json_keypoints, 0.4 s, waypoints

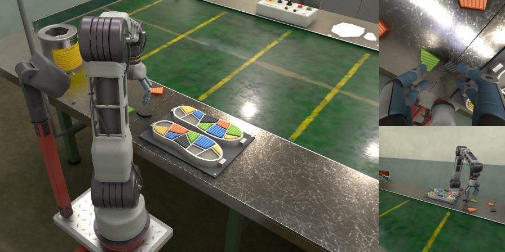R 656 245 71, -6 -2 -100, 60 -80 -2, 58, tips 18 -37 147, 18 37 146, -18 37 147, -18 -36 147. Camera -170 -614 879, 63 46 -62, 60 -80 2
{"arm": {"points": [663.3, 247.8, 190.4, 632.9, 276.3, 71.4, 679.4, 214.1, 70.0], "thumb": [18.0, -37.0, 146.7], "index": [18.4, 36.7, 146.5], "middle": [-18.4, 36.7, 146.9], "ring": [-18.4, -36.4, 146.9]}}

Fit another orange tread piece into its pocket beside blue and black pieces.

{"arm": {"points": [635.2, 399.5, 170.1, 601.6, 421.2, 50.5, 666.1, 377.6, 49.8], "thumb": [18.0, -37.1, 146.7], "index": [18.4, 36.8, 146.4], "middle": [-18.4, 37.1, 146.9], "ring": [-18.4, -36.7, 146.9]}}
